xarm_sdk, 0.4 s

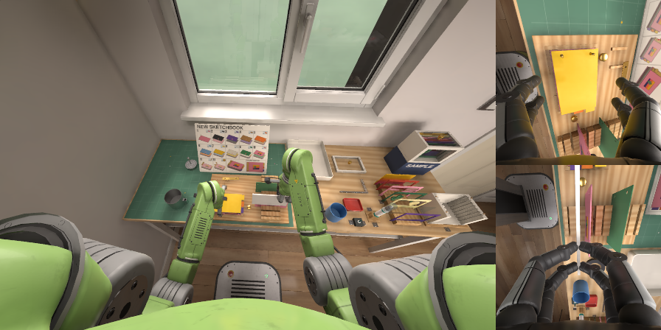R 414 -136 221, 0 1 -100, 100 -1 0, 0, tips 19 -7 145, 18 7 146, -18 7 145, -18 -7 146. L 425 157 117, 30 3 -95, 95 -8 29, 114, tips 18 65 147, 18 -65 146, -18 -65 146, -18 65 146. Base. Head 2 55. Camera 102 3 884, 58 2 -82, 4 -100 0
right.set_servo_cartesian([414.2, -135.7, 220.9, 179.9, -0.4, 89.4])
right.set_gripper_position(0)
right.move_thumb(18.5, -6.6, 145.4)
right.move_index(18.4, 7.5, 146.1)
right.move_middle(-18.4, 7.1, 145.5)
right.move_ring(-18.4, -7.0, 145.6)
left.set_servo_cartesian([424.6, 156.6, 117.0, 163.0, -3.1, 86.1])
left.set_gripper_position(765)
left.move_thumb(18.4, 64.9, 147.1)
left.move_index(18.4, -64.6, 146.5)
left.move_middle(-18.4, -64.9, 146.5)
left.move_ring(-18.4, 64.7, 146.4)
base.move(0.0, 0.0, 0.0)
head.move(2.4, 54.7)

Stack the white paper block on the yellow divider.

right.set_servo_cartesian([477.6, -81.8, 246.2, 188.5, -5.9, 87.7])
right.move_thumb(18.5, 21.8, 126.4)
right.move_index(18.4, -33.6, 115.0)
right.move_middle(-18.4, -32.4, 115.8)
right.move_ring(-18.4, 32.9, 115.6)
left.set_servo_cartesian([411.2, 153.3, 162.6, 144.9, -7.5, 83.2])
left.set_gripper_position(767)
left.move_thumb(18.4, 65.7, 147.1)
left.move_index(18.4, -64.4, 146.4)
left.move_middle(-18.4, -64.7, 146.4)
left.move_ring(-18.4, 64.9, 146.4)
base.move(0.0, 0.1, 0.0)
